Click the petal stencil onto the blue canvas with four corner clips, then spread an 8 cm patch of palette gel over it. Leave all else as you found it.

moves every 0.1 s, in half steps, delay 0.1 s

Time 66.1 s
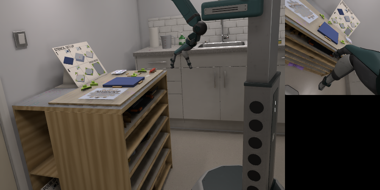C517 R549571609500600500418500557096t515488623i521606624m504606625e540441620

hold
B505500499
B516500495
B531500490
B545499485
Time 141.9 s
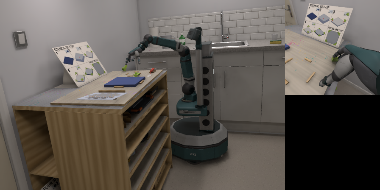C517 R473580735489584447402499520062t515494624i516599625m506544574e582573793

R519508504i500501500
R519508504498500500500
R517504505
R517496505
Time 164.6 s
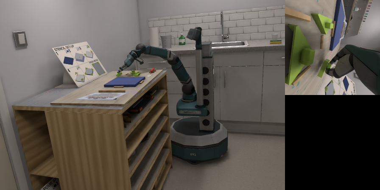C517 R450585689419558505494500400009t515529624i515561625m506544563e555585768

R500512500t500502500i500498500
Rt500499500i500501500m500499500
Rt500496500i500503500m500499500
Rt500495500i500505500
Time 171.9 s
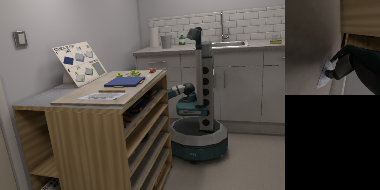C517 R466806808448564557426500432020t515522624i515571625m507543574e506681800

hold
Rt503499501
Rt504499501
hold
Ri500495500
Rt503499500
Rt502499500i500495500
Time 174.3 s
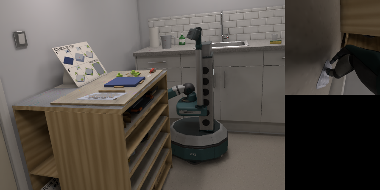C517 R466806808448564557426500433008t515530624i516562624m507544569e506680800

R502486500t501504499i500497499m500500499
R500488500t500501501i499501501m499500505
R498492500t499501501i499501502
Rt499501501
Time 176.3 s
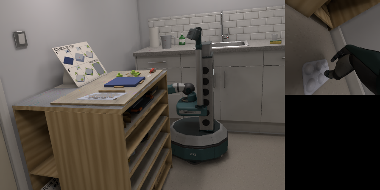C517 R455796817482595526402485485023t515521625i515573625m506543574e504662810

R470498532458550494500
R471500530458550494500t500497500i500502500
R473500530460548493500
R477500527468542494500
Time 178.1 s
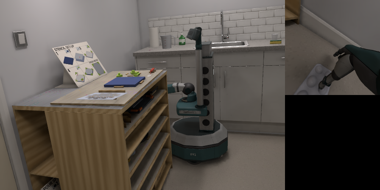C517 R446796825493599486410500544071t515488623i515605624m506543574e505662816

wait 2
Rt500503501i500498501
Rt500516501i500483499
Ri500482497
Rt500513499i500486495
Rt500508493i501487484
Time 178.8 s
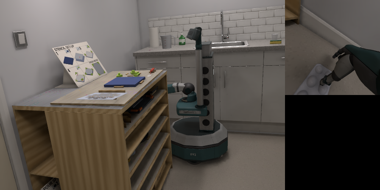C517 R446796825493599486410500544052t516500625i515590624m506543574e505662816

Rt500511486i501489486
Rt500510484i500497492
Rt499504491i500499497
Rt500502496i500501500
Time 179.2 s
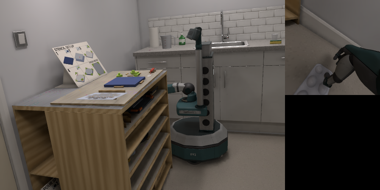C517 R446796825493599486410500544031t516515610i516578609m506543574e505662816

Rt499501501i500497499m500500499
Rt501501499i500501500m501500500
Rt500503499i500497499m500500499
Rt501502497i500499499m500500501
Rt500501500i501496499m500500499
Rt500499500i500501500m500500501
Rt500500499i500501500
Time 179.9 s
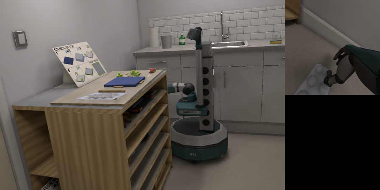C517 R446796825493599486410500544027t516517608i516575607m506543574e505662816

hold
Rt500499499i500499500
R499508496504494497500t500502500i500499500m500500499
R496520491507486493500t500504499i500497499m500500498
R495528485510480490500t500502500i500499500m500500499
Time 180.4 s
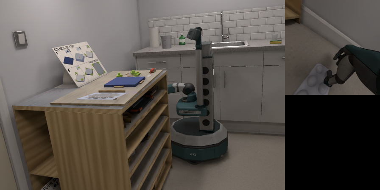C517 R446798825495599487409501541027t516518607i516575607m506543574e505662816

R495530483512478490500t500504499i500496499m500500498
R495532483510478490500t501500500i500499500m500500501
R495532483510478490500t501504499i501496499m500500499
R495528487509482492500t500499500i500500501m500500501
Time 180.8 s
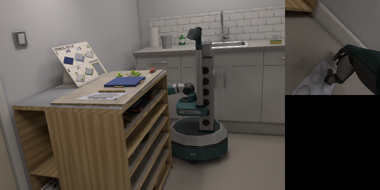C517 R445804822504600494404505527022t516521606i517573607m506543573e505668814

R499524492505488495500t500502500i500497500m500500499
R499520496504494497500t500499501i500500501m500500501
R500518498i500501501
R498512498
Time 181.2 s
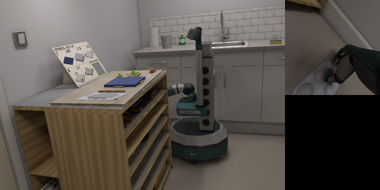C517 R445809820508600499402508519020t517522606i517571607m506543573e506674812

R500508500
R500502500
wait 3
R500502500i500495500
hold
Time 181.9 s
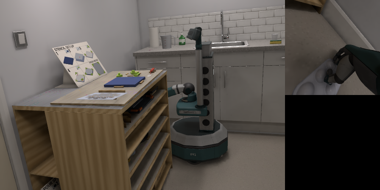C517 R445810820508600499402508519022t517521606i517572608m506543574e506676812

Ri500495500
Rt500502500i500499499
Rt500505499i500497498m500500498
Rm500500497
Rm500500497
Rm500500497
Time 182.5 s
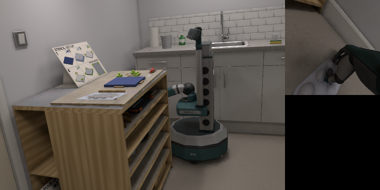C517 R445810820508600499402508519019t517522606i517569607m506544572e506676812

hold
Ri500498500m500500497
hold
Rm500500497
hold
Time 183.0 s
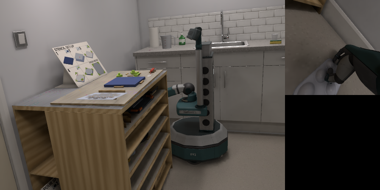C517 R445810820508600499402508519017t516524606i517569607m506544568e506676812

Rm500500497
hold
Rm500501499
R500502500t501500500i500499500m500500501
R500498500t500499500i500501500
R498498500500500502500t500496501i500504500
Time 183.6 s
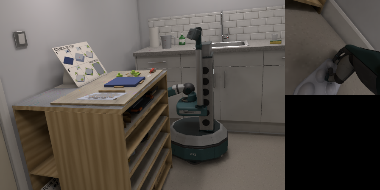C517 R445810820508600499402508519016t516525606i517569607m506544565e506676812

R496498501501500504500t499496500m500500502
R496500501501500506500m500500505
R496500501501500506500t500499500i499502500m500500506
R498506500m500500505
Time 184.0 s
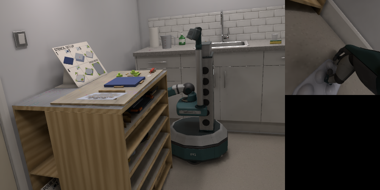C517 R444810820505600499402505519022t516521606i517572607m506544568e506676812

R500510500m500500504
Rm500500502
hold
Rt501499501
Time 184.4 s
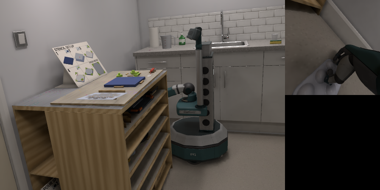C517 R444810821504600499402504519022t516521605i516574607m506543574e506676812

hold
Rt501498502
R502498500502498502500
R502490498506492501500t501498502i500501500
R498488498516474497500
R496492499526460495500t500500499
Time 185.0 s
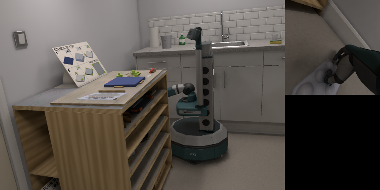C517 R444809820504600503401504515024t517519607i516574607m506543574e506675812

R495500497526458495500
R497506496522468496500
R500510500512482498500
R500512500m500500501
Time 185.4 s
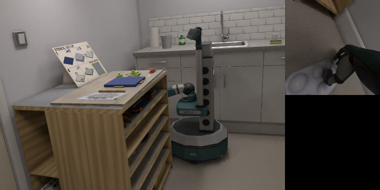C517 R443809821504598521401507489025t517519606i516574607m506543574e506675810

R500508500
hold
R500502500
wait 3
R500502500500500502500t500500501
R500504500501500504500t500499501i501495501
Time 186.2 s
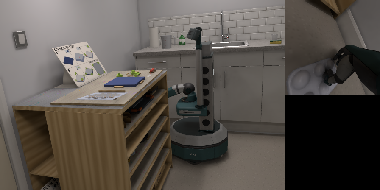C517 R443811821504598521401507488024t517519606i516574607m506543575e506677810

R502504500
Rt500499500
Rt500501500i500499499
Rt500503500i500497498m500500498
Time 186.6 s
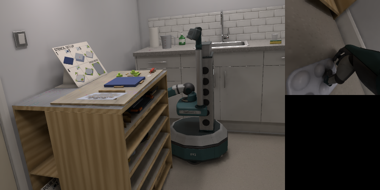C517 R443811821503598522401505488023t516519606i517572608m506543575e506677810

Rt500504500m500500497
Rm500500497
Ri501495498m500500497
Rm500500497
Rm500500497
hold
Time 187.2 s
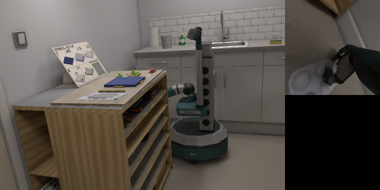C517 R443811821503598522401505488022t516520606i517572608m506544570e506677810

Rm500500497
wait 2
Rm500501498
R500502500
hold
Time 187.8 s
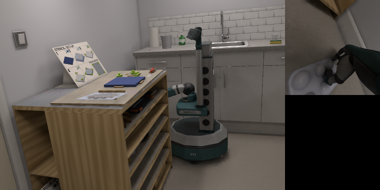C517 R443811821503598522401505488022t516520606i517572608m506544566e506677810

hold
R502502498
hold
Rt501503500
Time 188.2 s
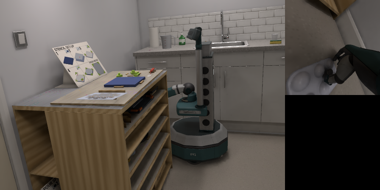C517 R443810821503598522401505488021t516521606i517569606m506545565e506677810

Ri500497500
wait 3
R502502500
R502498500
R500496502t501503500i501497500
